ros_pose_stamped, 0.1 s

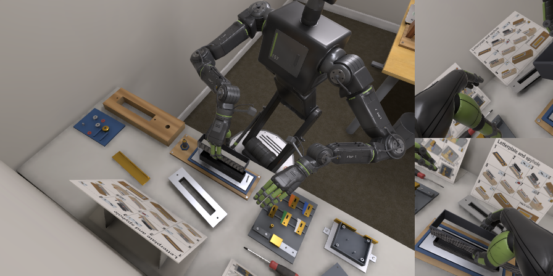R 520 114 154, -7 22 -97, 96 29 0, 41, tips 15 18 124, 23 74 125, 6 74 125, -10 43 56, -22 41 51. L 513 340 152, 50 -3 -86, -86 8 -50, 96, tips 15 12 123, 21 -106 124, 4 -106 125, -13 -107 122, -28 -104 102. Base. Camera 911 466 1007, -37 -42 -83, -78 63 3
right_pose: {position: {x: 0.5196, y: 0.1142, z: 0.1543}, orientation: {x: -0.590, y: -0.799, z: -0.070, w: 0.093}}
right_gripper: {position: 0.0411}
right_thumb: {thumb_x: 0.0149, thumb_y: 0.0176, thumb_z: 0.1244}
right_index: {index_x: 0.0233, index_y: 0.0736, index_z: 0.1252}
right_middle: {middle_x: 0.0064, middle_y: 0.0738, middle_z: 0.1250}
right_ring: {ring_x: -0.0100, ring_y: 0.0425, ring_z: 0.0559}
right_little: {little_x: -0.0218, little_y: 0.0415, little_z: 0.0510}
left_pose: {position: {x: 0.5129, y: 0.3405, z: 0.1521}, orientation: {x: -0.651, y: 0.712, z: -0.189, w: 0.180}}
left_gripper: {position: 0.0960}
left_thumb: {thumb_x: 0.0150, thumb_y: 0.0120, thumb_z: 0.1231}
left_index: {index_x: 0.0211, index_y: -0.1057, index_z: 0.1242}
left_middle: {middle_x: 0.0040, middle_y: -0.1062, middle_z: 0.1253}
left_ring: {ring_x: -0.0126, ring_y: -0.1069, ring_z: 0.1215}
left_little: {little_x: -0.0281, little_y: -0.1044, little_z: 0.1022}
base: {forward: 0.0000, left: 0.0000, turn_left: 0.000}

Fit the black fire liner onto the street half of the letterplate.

right_pose: {position: {x: 0.5182, y: 0.1154, z: 0.1459}, orientation: {x: -0.590, y: -0.800, z: -0.067, w: 0.089}}
right_gripper: {position: 0.0262}
right_thumb: {thumb_x: 0.0163, thumb_y: 0.0358, thumb_z: 0.1204}
right_index: {index_x: 0.0225, index_y: 0.0634, index_z: 0.1235}
right_middle: {middle_x: 0.0056, middle_y: 0.0647, middle_z: 0.1222}
right_ring: {ring_x: -0.0105, ring_y: 0.0421, ring_z: 0.0563}
right_little: {little_x: -0.0211, little_y: 0.0406, little_z: 0.0517}
left_pose: {position: {x: 0.5123, y: 0.3411, z: 0.1521}, orientation: {x: -0.651, y: 0.712, z: -0.189, w: 0.180}}
left_thumb: {thumb_x: 0.0150, thumb_y: 0.0119, thumb_z: 0.1231}
